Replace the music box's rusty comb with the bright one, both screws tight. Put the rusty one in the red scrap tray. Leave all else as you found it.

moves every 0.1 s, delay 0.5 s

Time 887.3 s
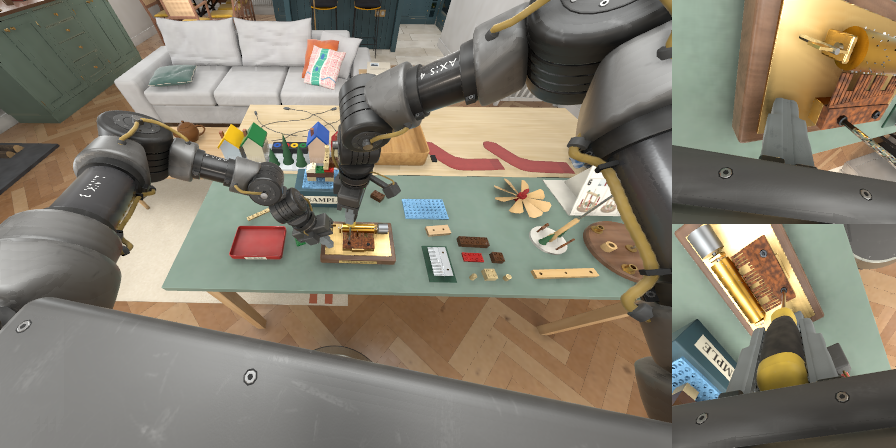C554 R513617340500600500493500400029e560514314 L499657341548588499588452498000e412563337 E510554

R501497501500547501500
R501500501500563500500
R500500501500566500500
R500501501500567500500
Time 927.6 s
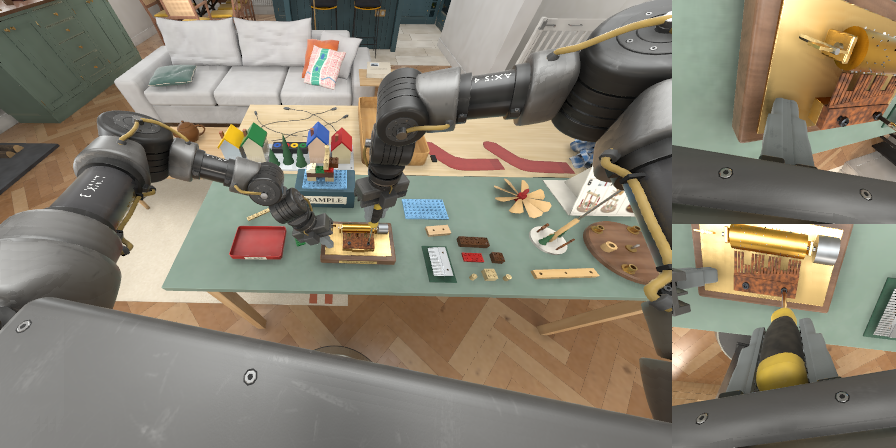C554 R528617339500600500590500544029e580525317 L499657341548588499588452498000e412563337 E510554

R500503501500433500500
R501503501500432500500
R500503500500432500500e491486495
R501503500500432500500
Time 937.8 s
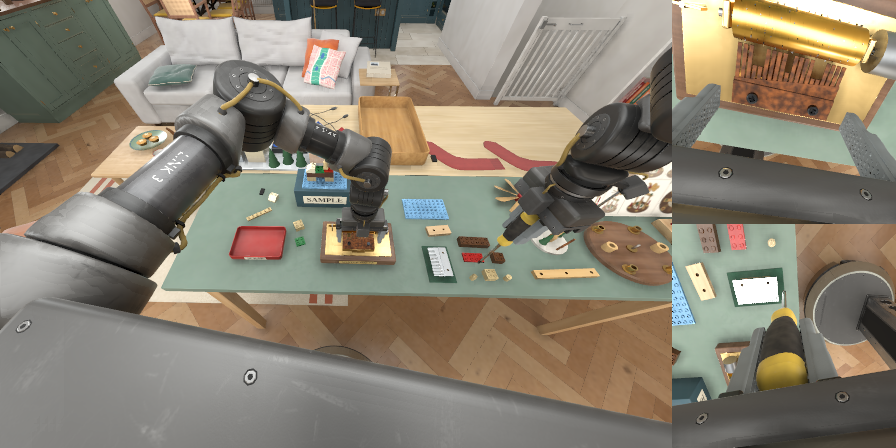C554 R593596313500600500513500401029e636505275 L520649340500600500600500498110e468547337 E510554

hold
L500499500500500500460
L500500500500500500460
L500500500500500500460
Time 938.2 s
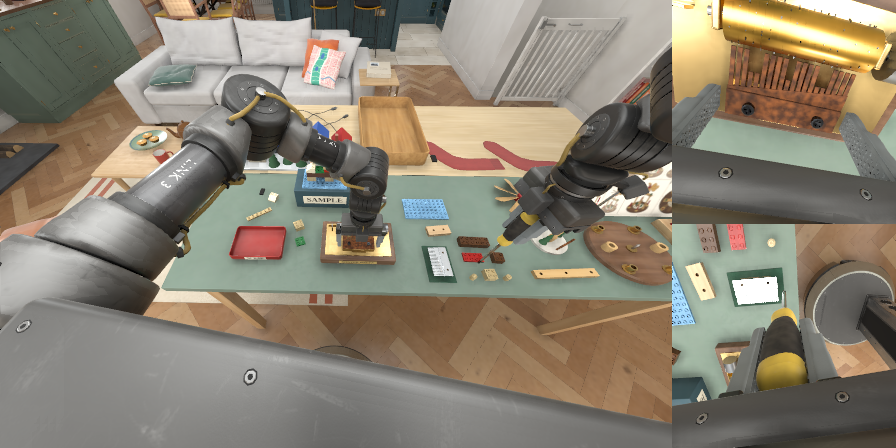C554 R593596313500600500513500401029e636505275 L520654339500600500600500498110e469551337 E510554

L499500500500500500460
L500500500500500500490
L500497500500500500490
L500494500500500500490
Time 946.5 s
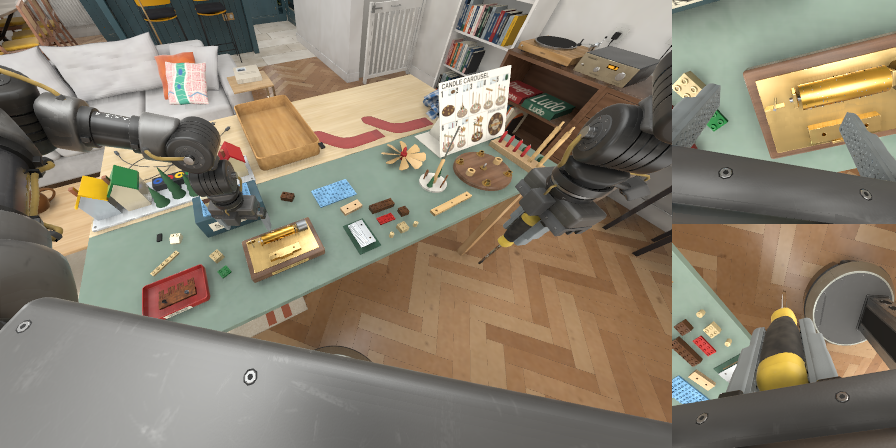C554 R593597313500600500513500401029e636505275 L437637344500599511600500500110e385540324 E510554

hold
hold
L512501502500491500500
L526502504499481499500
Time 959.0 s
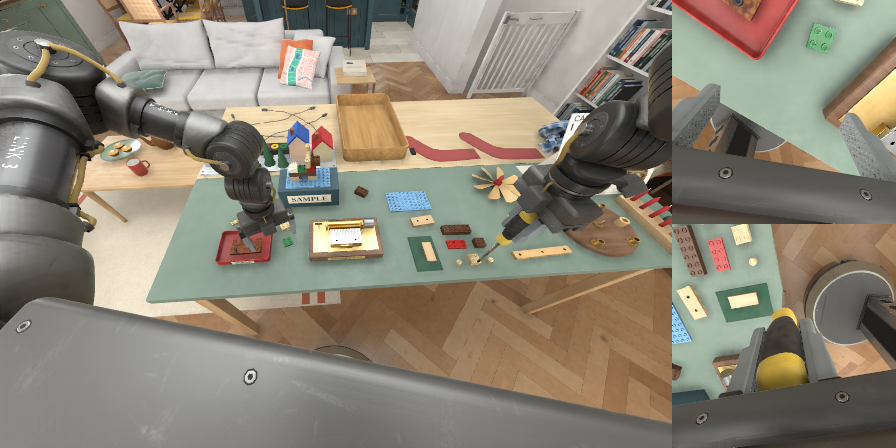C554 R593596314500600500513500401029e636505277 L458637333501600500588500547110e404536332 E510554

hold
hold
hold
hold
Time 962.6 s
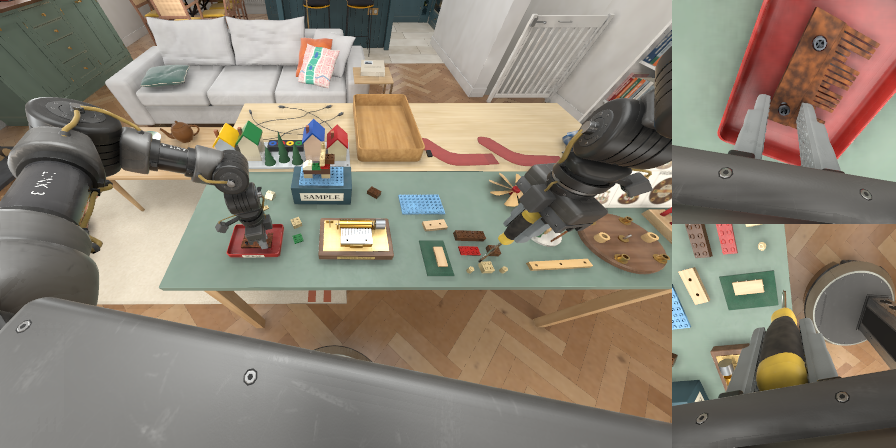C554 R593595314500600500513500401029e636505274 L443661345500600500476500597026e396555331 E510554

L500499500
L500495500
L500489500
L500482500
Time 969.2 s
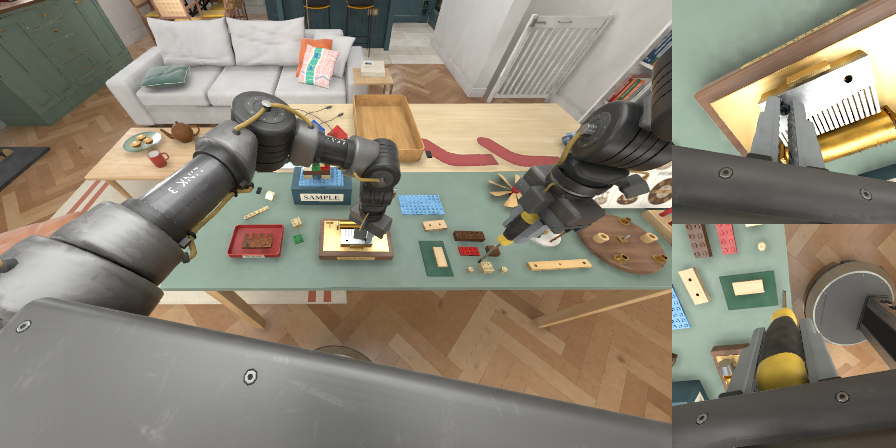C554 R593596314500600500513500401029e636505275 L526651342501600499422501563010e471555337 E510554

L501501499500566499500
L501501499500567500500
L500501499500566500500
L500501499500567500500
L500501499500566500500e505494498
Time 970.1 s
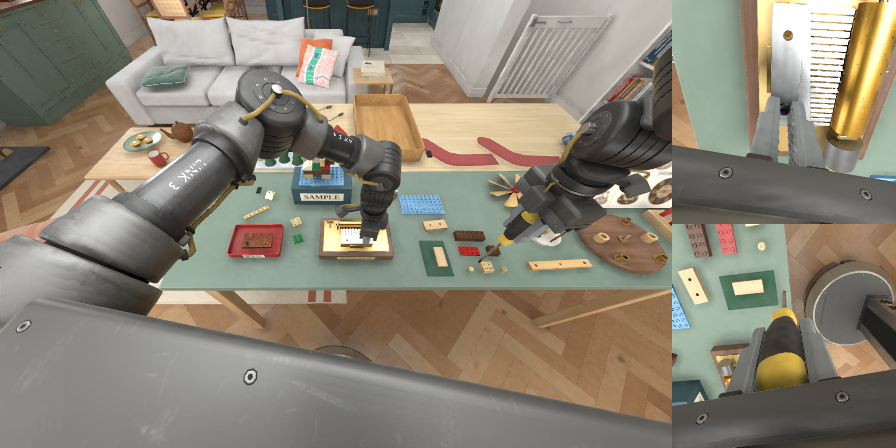C554 R593595314500600500513500401029e636505275 L526650342499600499538501592010e476545335 E510554

L500501500500566500500e497502502
L501501500500566500500e500500500
L501501500500566500500e498501501
L501501500500567500500e498501501
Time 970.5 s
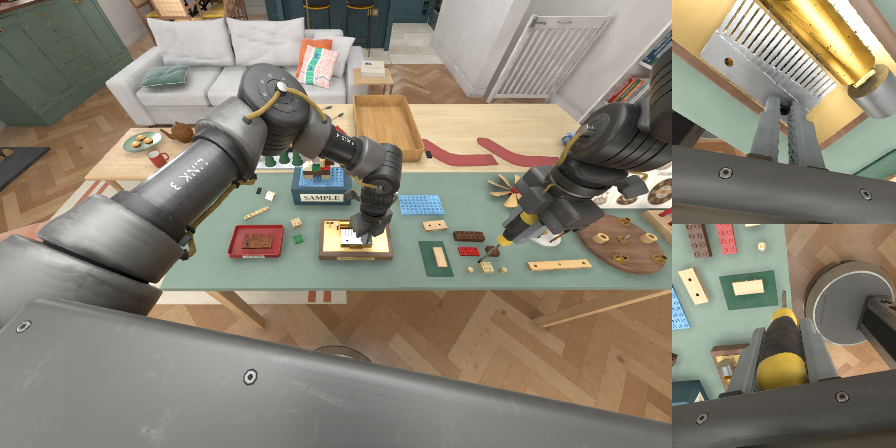C554 R593595313500600500513500401029e637505275 L526650342498600500598501517010e477545334 E510554

L501501500500567500500
L501501500500567500500e500498500
L501501500500567500500e498500501
L501501500500566500500e498501501
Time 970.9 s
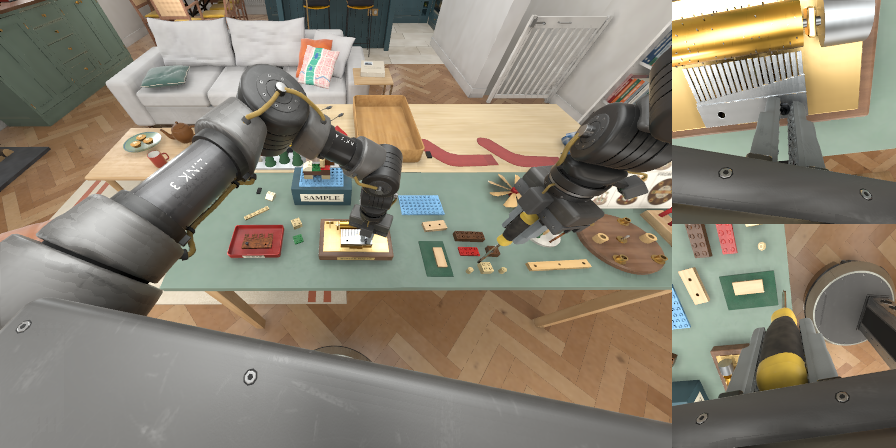C554 R593596313500600500513500401029e637505275 L526650342499600501576502435010e477545335 E510554

L501501500500566500500e498501501
L501501500500567500500e498502501
L501501500500567500500
L501501500500563500500
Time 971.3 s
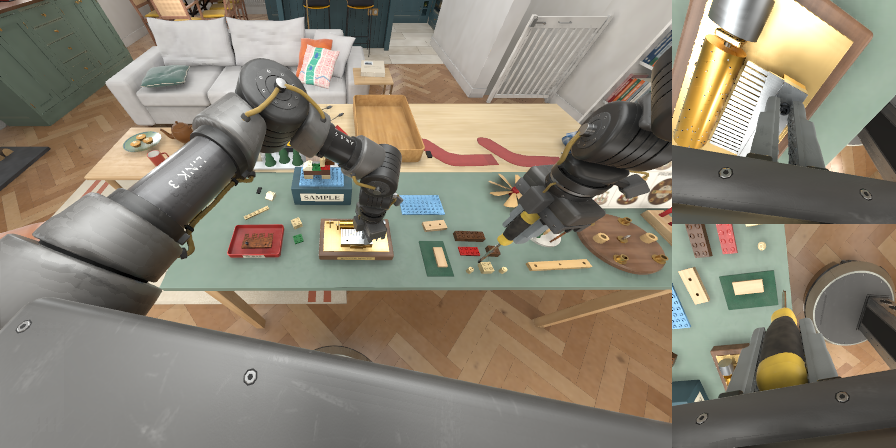C554 R593596314500600500513500401029e637505275 L526651342500600502497502400010e476545335 E510554

L501500500500542500500e504493498
L501500500500518500500
hold
hold
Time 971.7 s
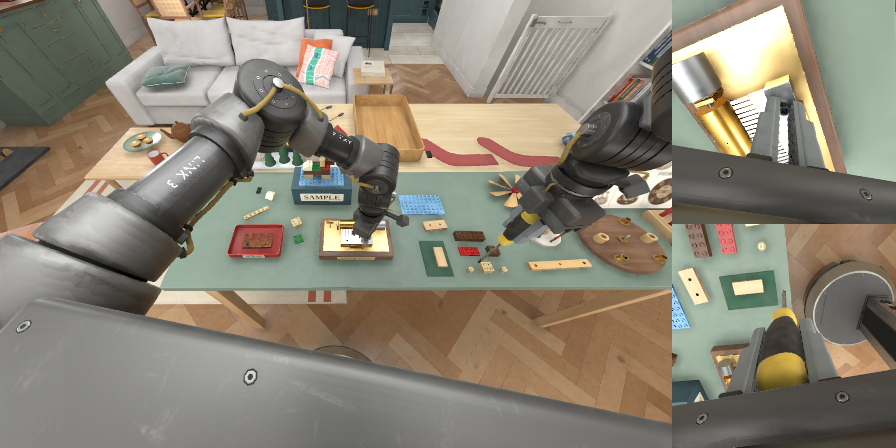C554 R593596313500600500513500401029e637505275 L526650342501600501428501431010e476544335 E510554

L501500500500500500500
hold
hold
L501500500500499500516
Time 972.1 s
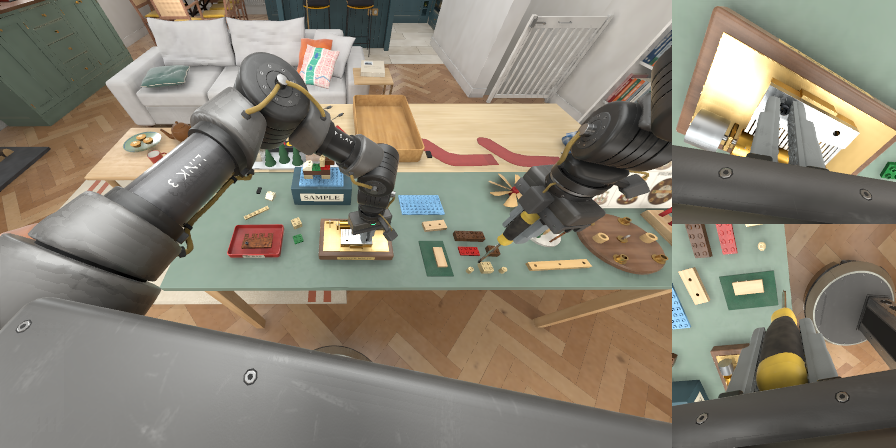C554 R593596314500600500513500401029e636505275 L526651342501600500404501472010e477543334 E510554

hold
hold
hold
L499494500
L499484500
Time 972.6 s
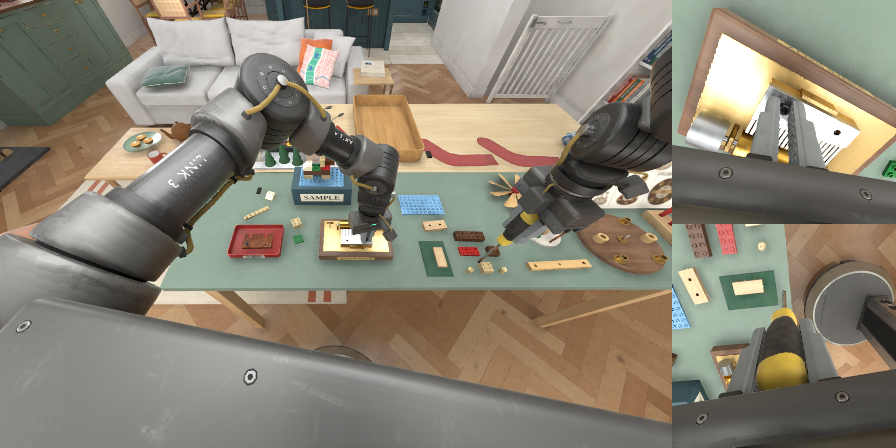C554 R593596313500600500513500401029e637505275 L526651342501600500404501473011e477543334 E510554

L497472500500497500500
L492464500500492500500
L477469500500479500500
L458484502500462500500
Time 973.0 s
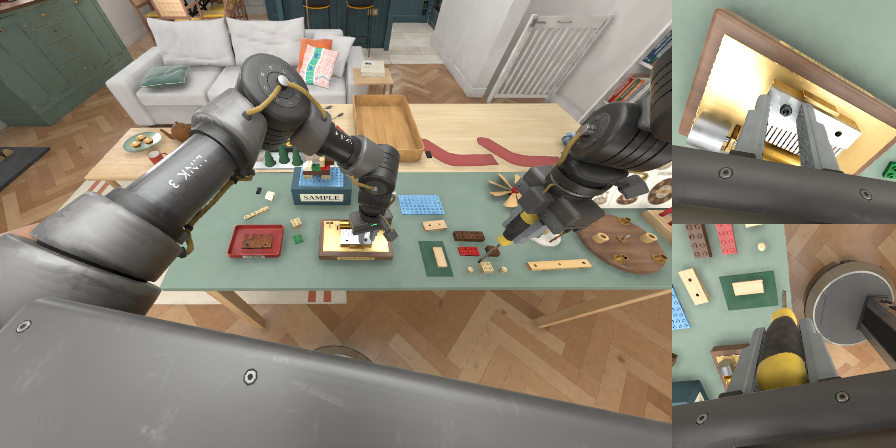C554 R593596313500600500513500401029e636505275 L526651342501600500404501472026e477542334 E510554

L443499502499448500500
L437505503499442500500
L437505503499441500500
L438505502500441500500e439507506
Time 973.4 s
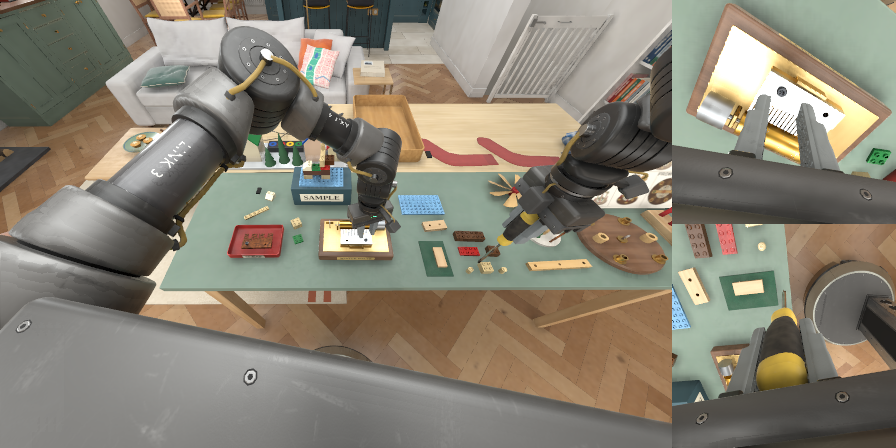C554 R593596314500600500513500401029e636505275 L523639343501600501408501461026e471534335 E510554

L439505501500441501500
L438505502500441501500
L438504502499441500500
L437505502499442500500
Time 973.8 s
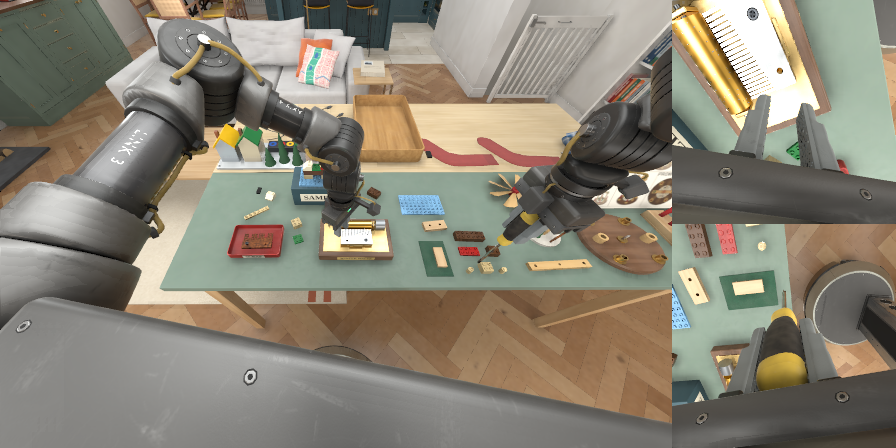C554 R593596313500600500513500401029e637505275 L498639343501600501466501406026e448536340 E510554

L437505502499441500500e440506486
L439505502500441500500e444504483
L440504502500442500500
L439504501500441501500
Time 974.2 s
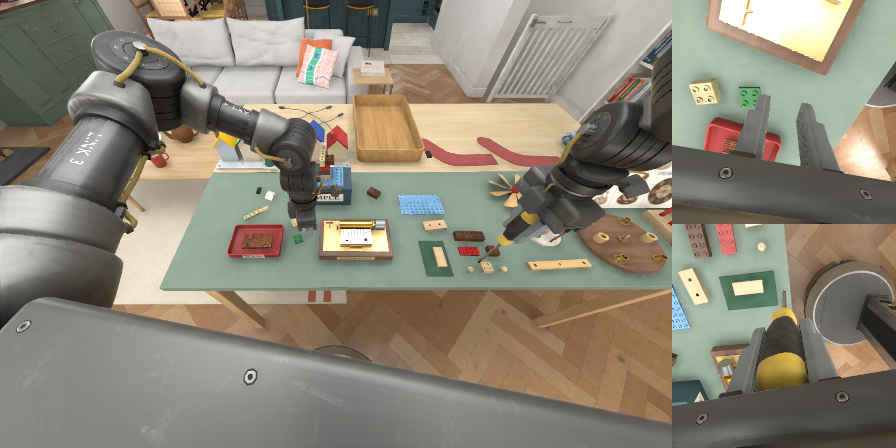C554 R593596314500600500513500401029e636505275 L476641344500600501533501406026e424539340 E510554

L441504501499445501500
L447503502500450500500
L459503502500461500500
L471502501500472500500
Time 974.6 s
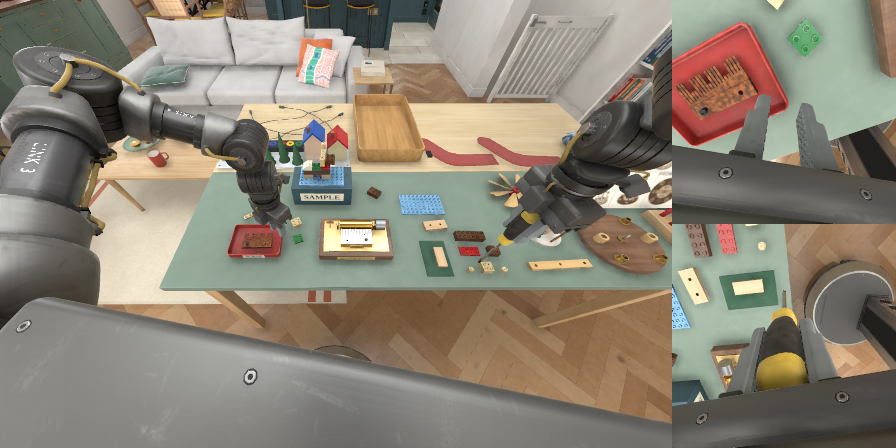C554 R593596314500600500513500401029e636505275 L453643344500600500590500457026e402542333 E510554

L483501500500483501500
hold
hold
hold
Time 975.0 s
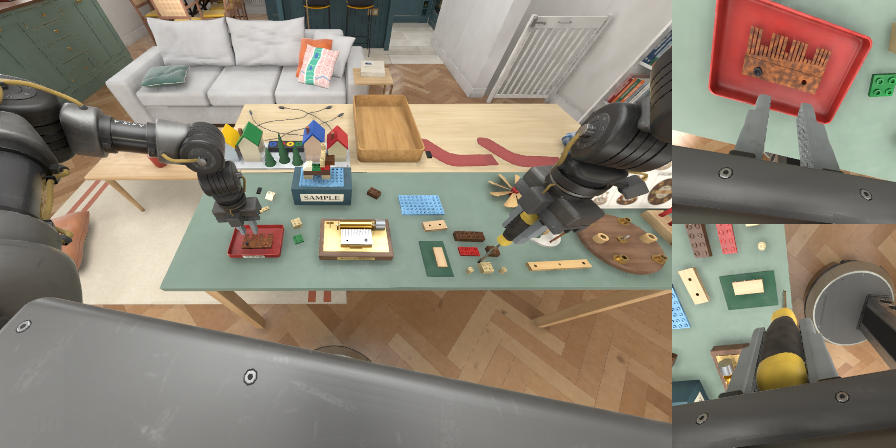C554 R593596313500600500513500401029e637505275 L433644345500600500598500522026e384545323 E510554

L500512500e504505503
L500524500e506511505
L500532500
L500530501
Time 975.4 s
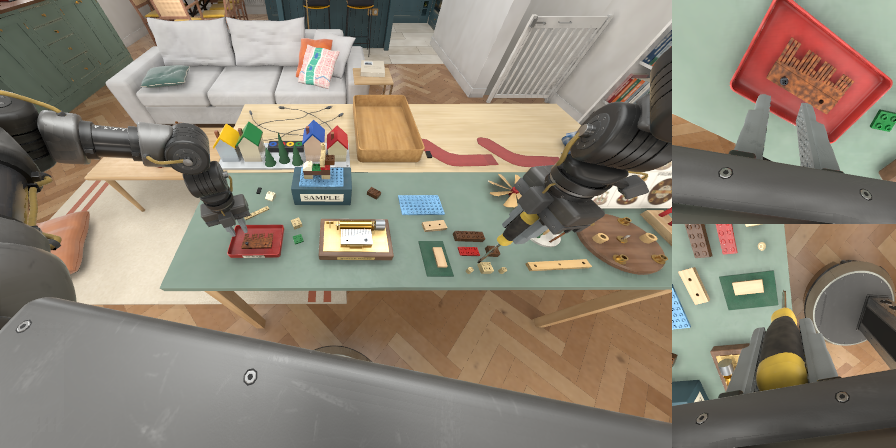C554 R593596313500600500513500401029e636505275 L428645345500600500593500537026e381546321 E510554

L500525500
L500518500
L500514500
L500512500
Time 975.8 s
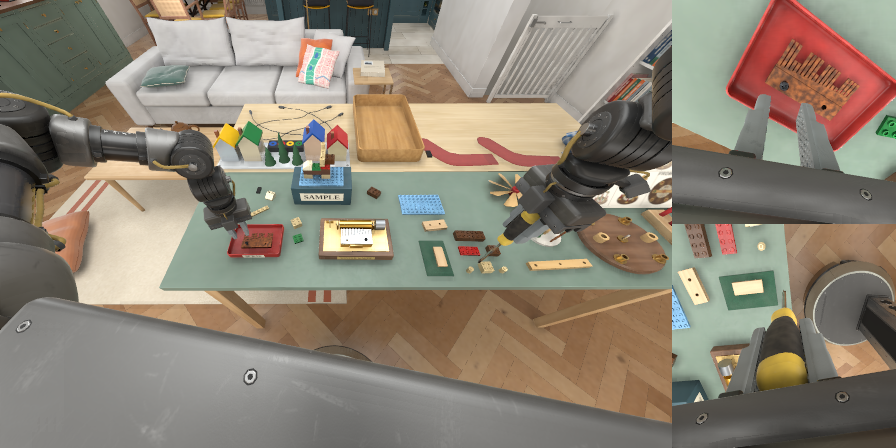C554 R593596314500600500513500401029e636505275 L428651345499600500593501536026e383549322 E510554

hold
L500503500
L500500500
L500500500500500499474
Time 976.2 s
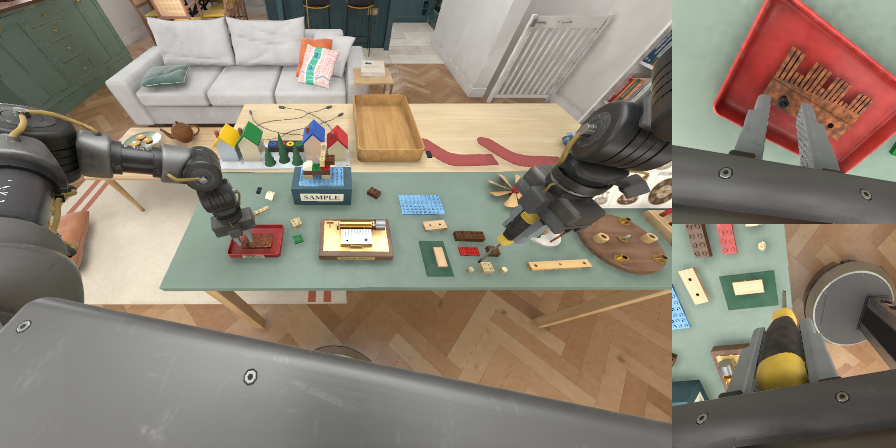C554 R593596314500600500513500401029e636505275 L428661345499600500593501536026e384554323 E510554

hold
hold
hold
hold
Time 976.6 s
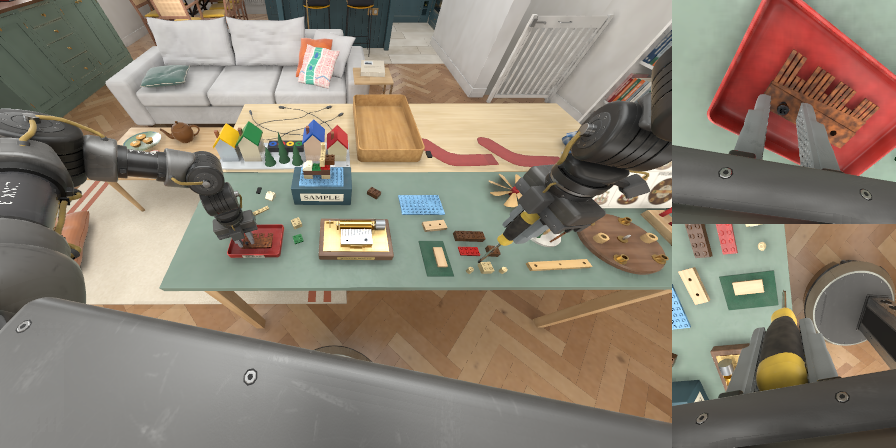C554 R593596313500600500513500401029e636505275 L428662345500600500593501536026e384556323 E510554

hold
L500497499
L500492499
L500485500
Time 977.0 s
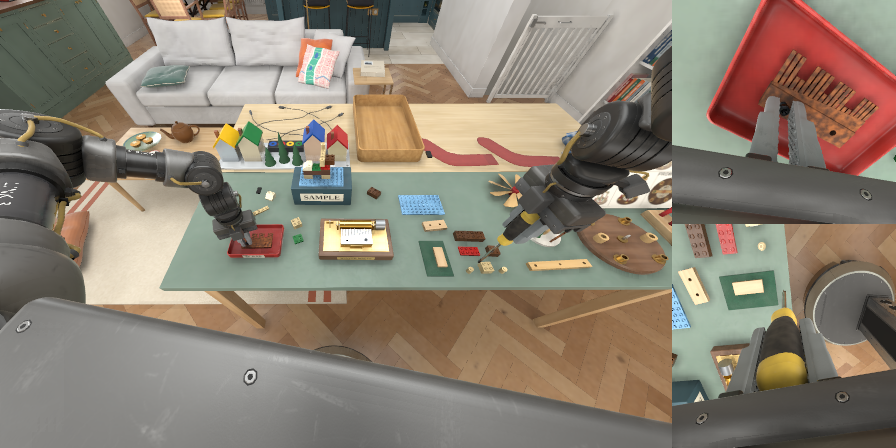C554 R593596313500600500513500401029e636505275 L428662345500600500593500536010e384556323 E510554

L500478500
L500476500
L500478500
L500485500
hold
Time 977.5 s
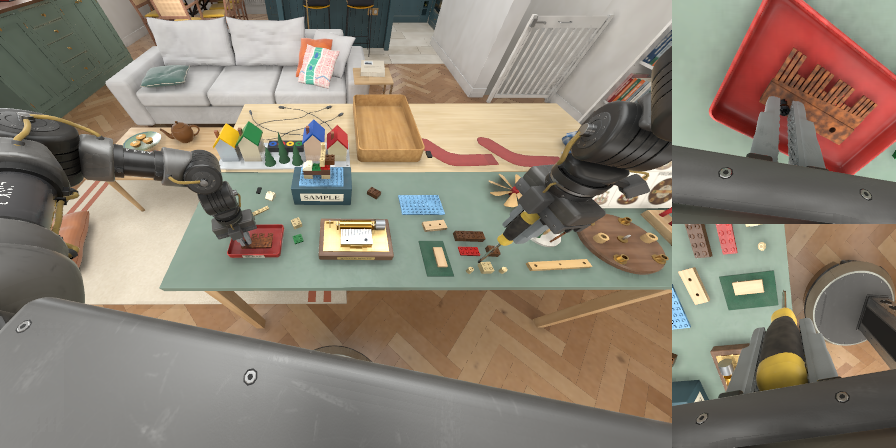C554 R593596313500600500513500401029e636505275 L428659345500600500593500536010e383554323 E510554

hold
L500500500
hold
L500498500e502495501
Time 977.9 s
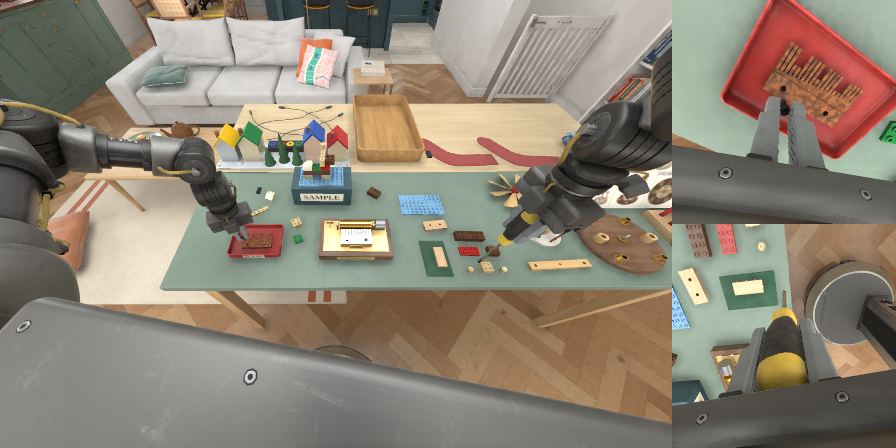C554 R593596314500600500513500401029e636505275 L428651345500600500593500536010e382549321 E510554

L501488500500499500500
L504477500500497500500
L512468499500491501500
L524467498500483501500
L541475498500471500500
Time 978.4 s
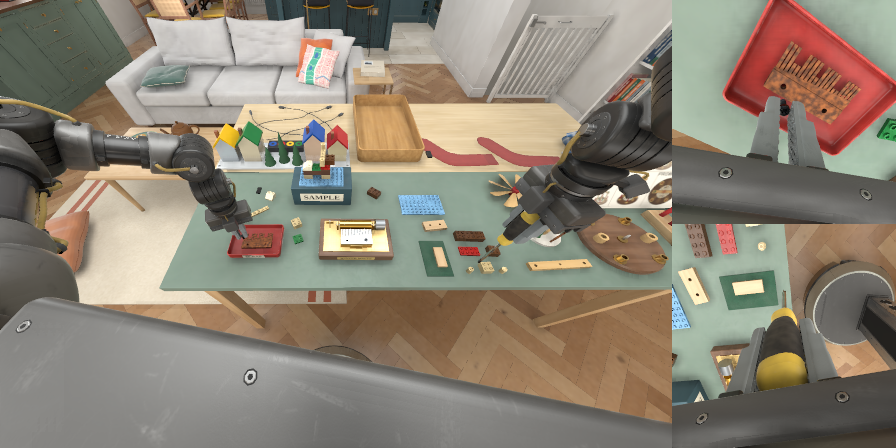C554 R593596313500600500513500401029e636505275 L428651345500600500593500536010e382549321 E510554

L556486497499461500500
L565495497499454500500e552499530
L569498498500451500500e560500530
L569499497500450500500e561504525
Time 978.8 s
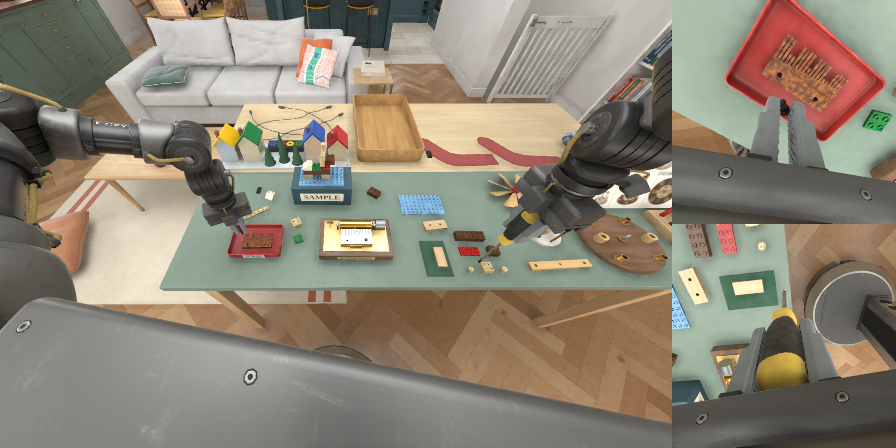C554 R593596314500600500513500401029e637505275 L432640345500600500588500547010e384542323 E510554

L570499496500449500500e562506522
L569500496500449500500e565504517
L569498497501449500500e568497512
L569500497501449500500e566498508
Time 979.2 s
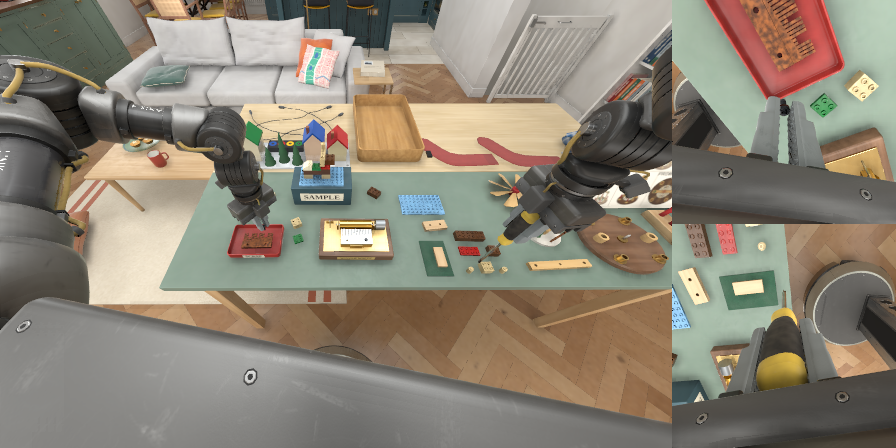C554 R593596313500600500513500401029e636505275 L455637344500600500550500587010e402541333 E510554

L567499497500451499500e565494502
L560501497500456499500e557499499
L549504497500463499500e549504496
L534508498500475500500e533511497
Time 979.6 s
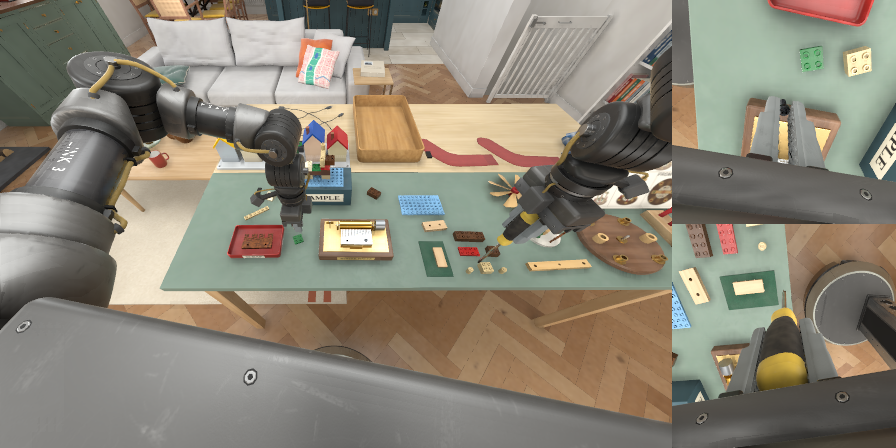C554 R593596313500600500513500401029e637505275 L482636343499600500485500599010e427542341 E510554

L520513499500484500500
L508517500
L503516501501497499500
L500511500
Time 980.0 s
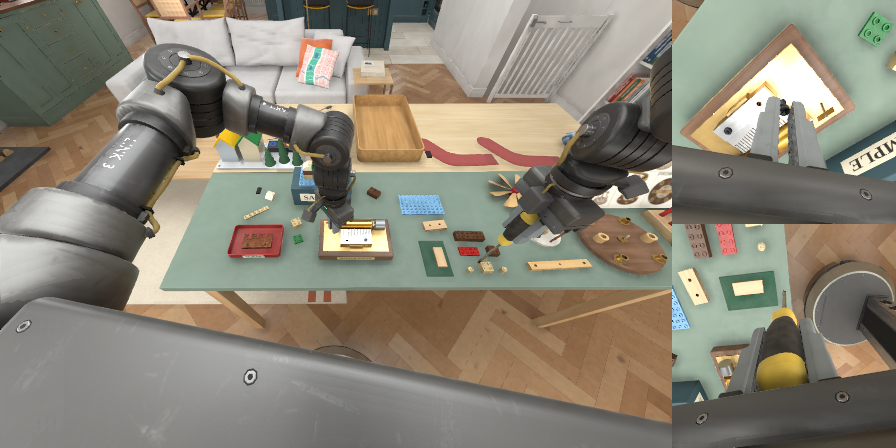C554 R593596313500600500513500401029e636505275 L505637342500600500433500574010e450542341 E510554

hold
hold
hold
hold
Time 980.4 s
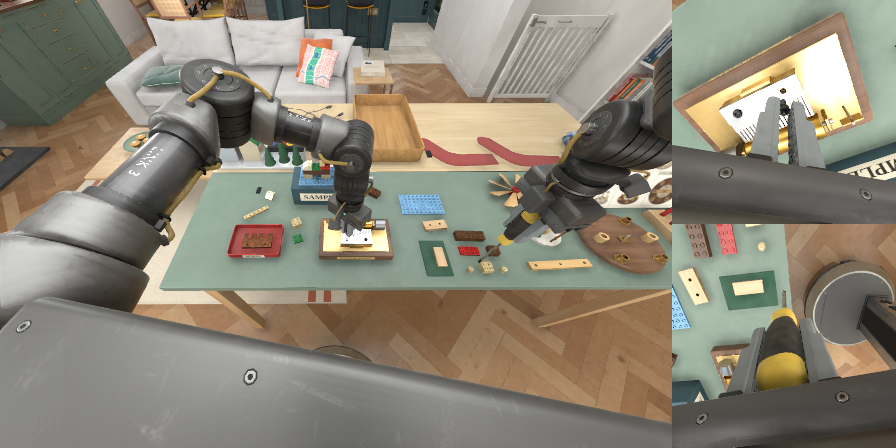C554 R593596313500600500513500401029e636505275 L511642342500600499423500563010e456547340 E510554

L500501500500500501500
L500503500501500503500
L500505500502500504500
L500506500503500503500
L500507500
L500506499
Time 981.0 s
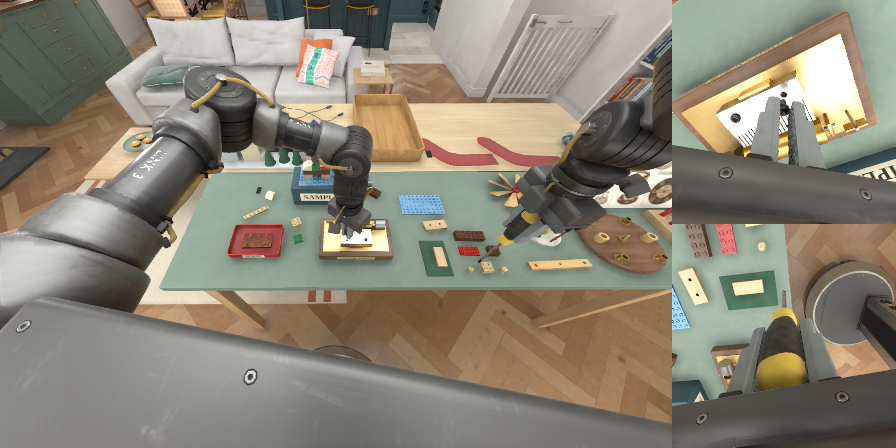C554 R593596314500600500513500401029e636505275 L511643342500600500423500563010e456548340 E510554

L500505499
L500503500
L500502500
L500502500
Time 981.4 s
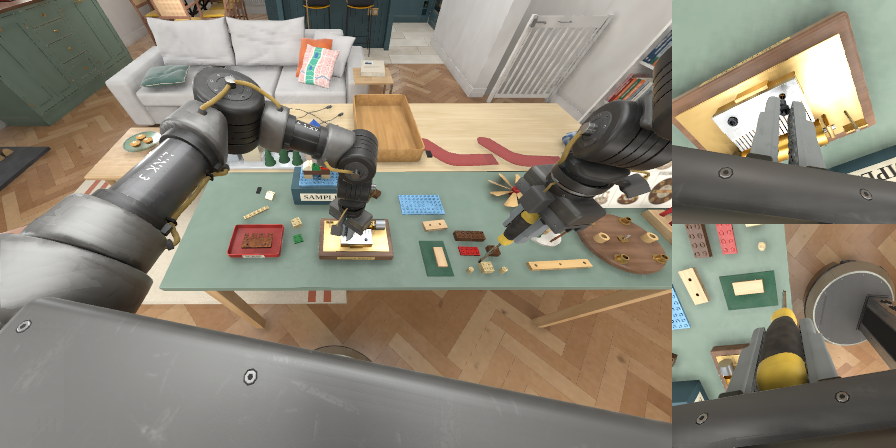C554 R593596314500600500513500401029e636505275 L511646342496600503423495563010e459549340 E510554

L500502500
L500503500
L500504500
L499505500
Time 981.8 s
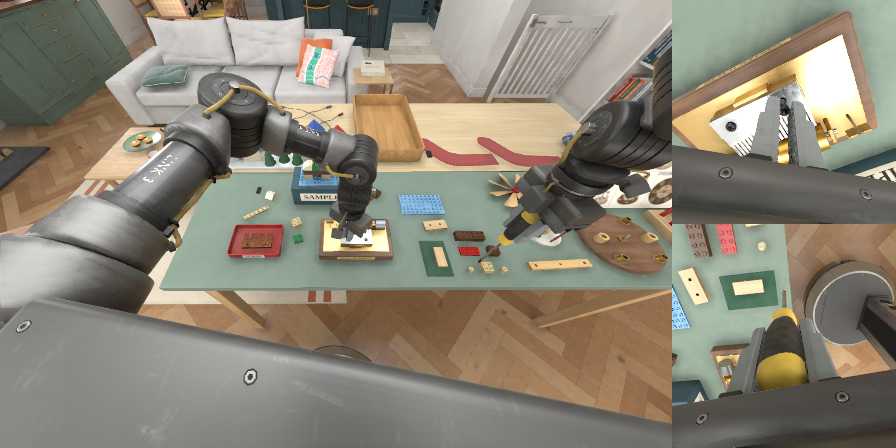C554 R593596313500600500513500401029e636505275 L511647342496600503423495563010e460550340 E510554

L499504500
L499503500
L500502500
L500502500
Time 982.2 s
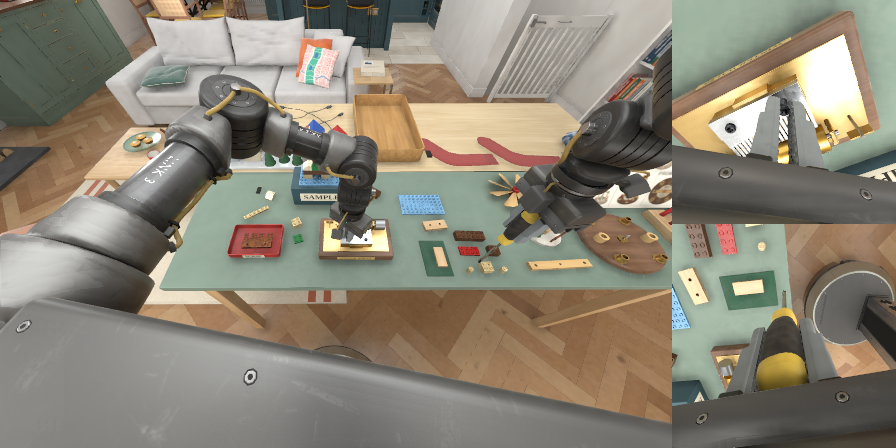C554 R593596313500600500513500401029e636505275 L511648342496600503423495563010e460551340 E510554

L500502500
L500502500
L500500500
hold
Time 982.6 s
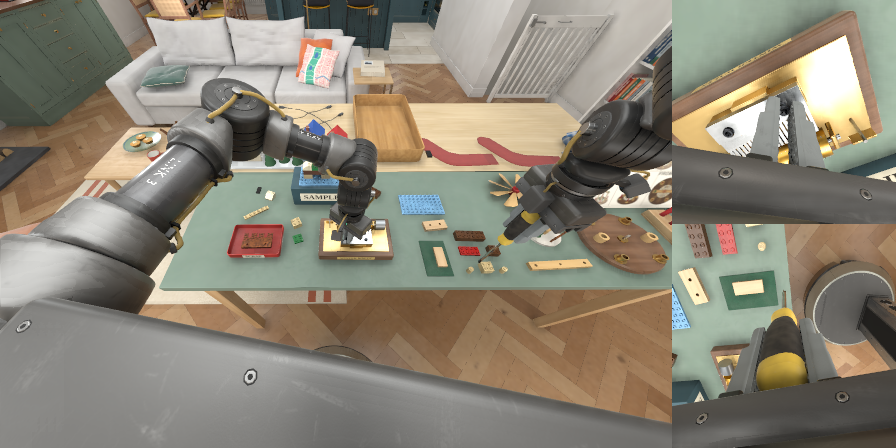C554 R593596313500600500513500401029e636505275 L511650342496600503423495563010e460552340 E510554

hold
hold
hold
hold
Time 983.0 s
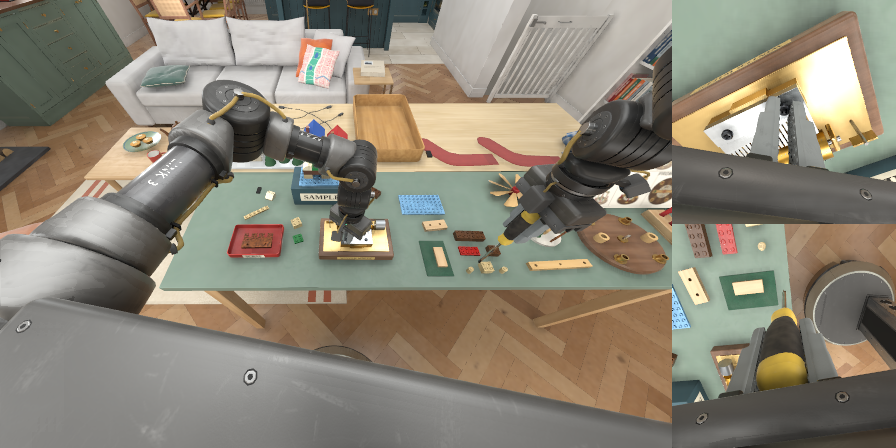C554 R593596314500600500513500401029e636505275 L511650342496600503423495563010e460553340 E510554

L501500500500525500500
L501501500500549501500
L501501500500566501500e504484500
L501501500500567500500
L501501500500567500500
L501501500500567500500e502484499
L501501500500567500500
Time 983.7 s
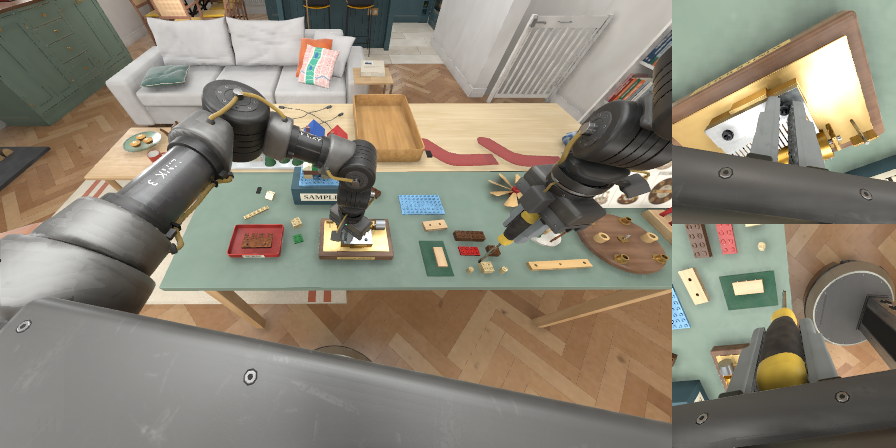C554 R593596314500600500513500401029e636505275 L511650342497600503436495576010e460551340 E510554

L501501500500567500500
L501501500500567500500
L501501500500567500500e498494500
L501501500500567500500e496502501
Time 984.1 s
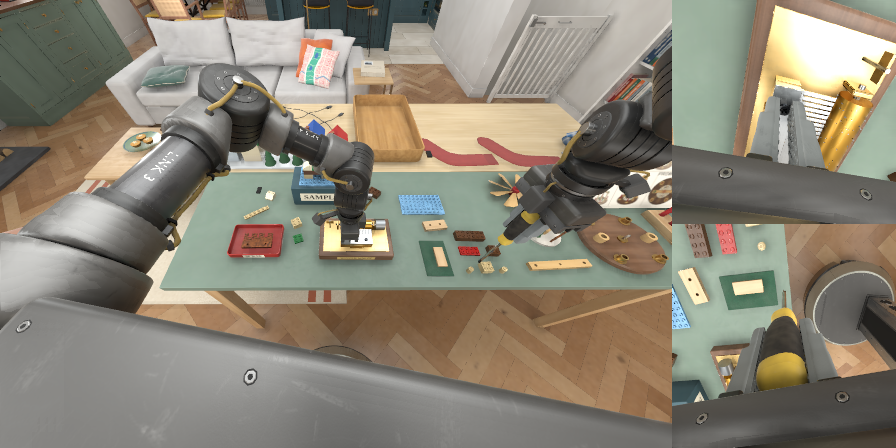C554 R593596314500600500513500401029e636505275 L511650342500600505518495598010e461545340 E510554

L501501500500568500500
L501501500500568500500e500502500
L501501500500567500500e501502500
L501501500500567499500e501502500
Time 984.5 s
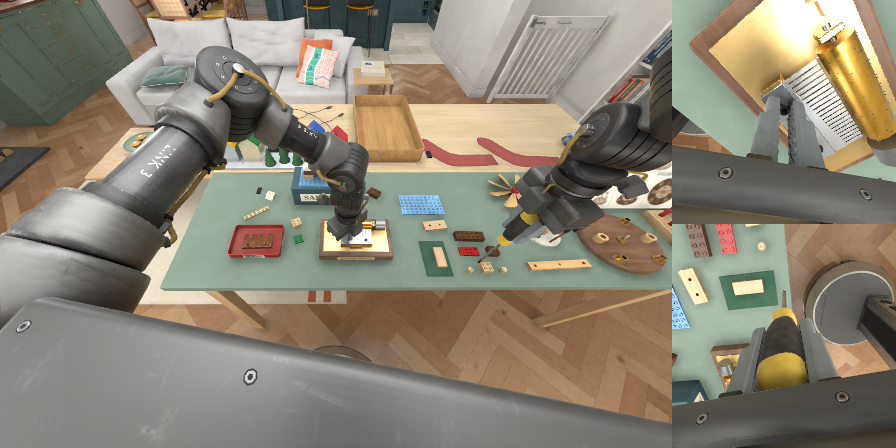C554 R593596314500600500513500401029e637505275 L511651342504600502592495538010e461541339 E510554

L501501500500567499500e504501499
L501501500500567500500e505502499
L501501500500566500500e505502499
L501501500500567500500e506504499
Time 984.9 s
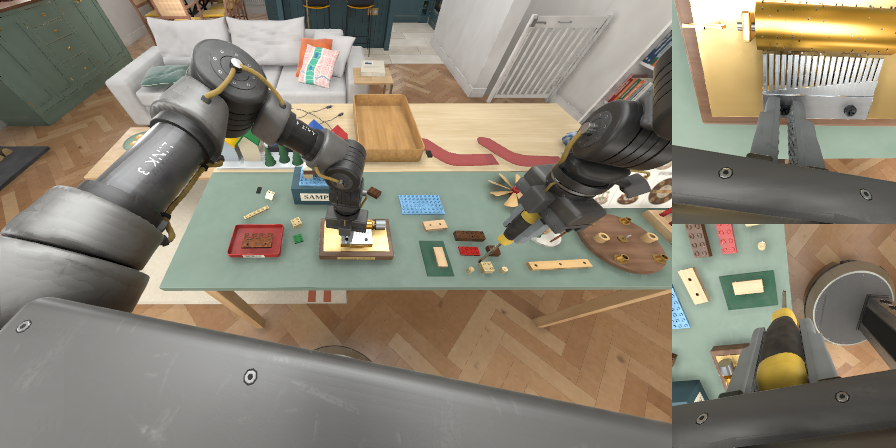C554 R593595314500600500513500401029e636505275 L511650342504600499592496461010e461541339 E510554

L501501500500568500500e508501498
L501501500499567500500e508500498
L501501500499567500500e508501498
L501501500499567500500
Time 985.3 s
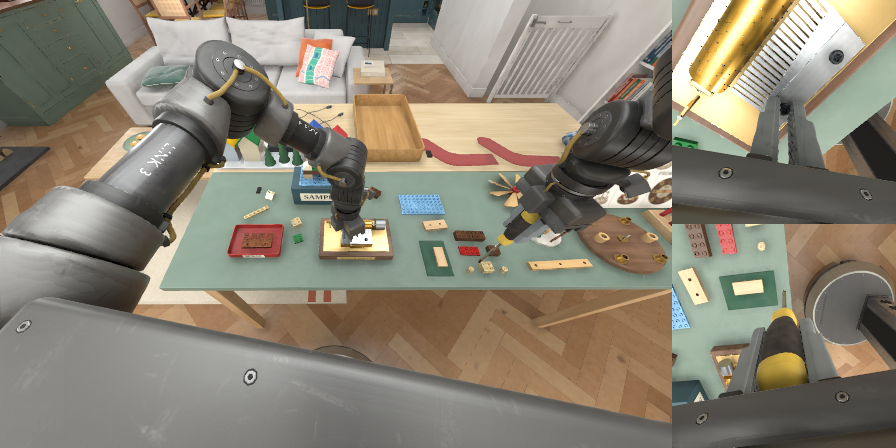C554 R593595314500600500513500401029e636505275 L511650342502600496528496404010e463541339 E510554

L501501500500563500500
L501501500500542500500
L501501500500519500500
hold
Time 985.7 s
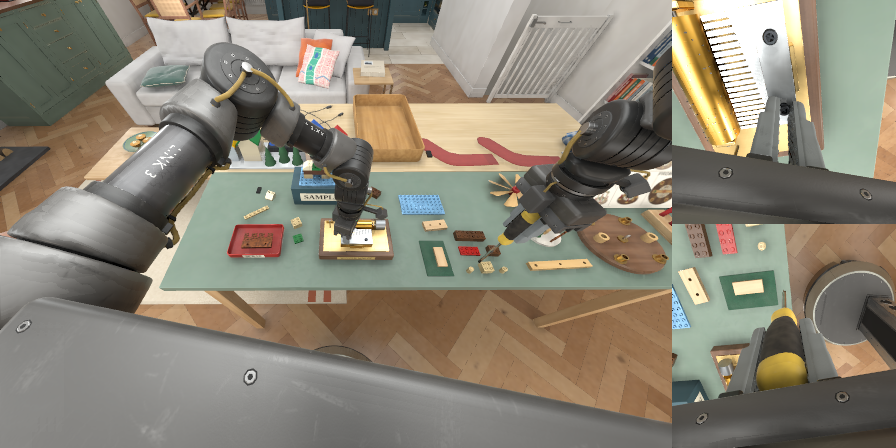C554 R593595314500600500513500401029e637505275 L511650342498600496443495418010e466541338 E510554

hold
hold
L500500500500500500500
hold
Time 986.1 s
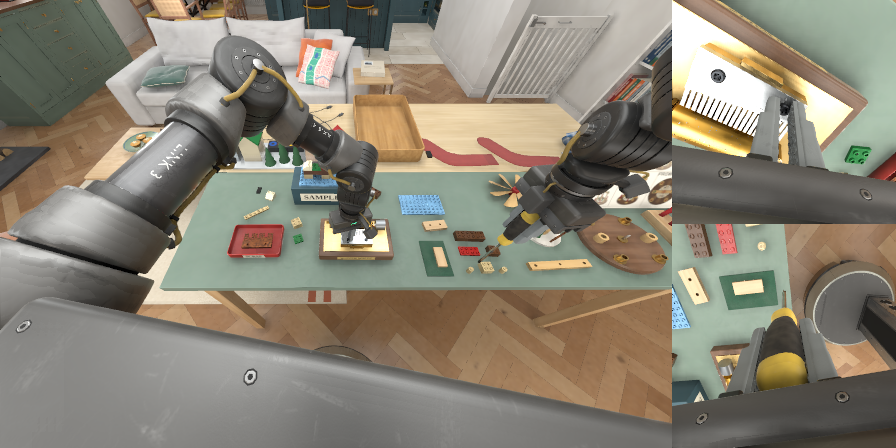C554 R593596314500600500513500401029e636505275 L511651342495600498404495474010e469538337 E510554

hold
hold
L500500500500500500500
hold
hold
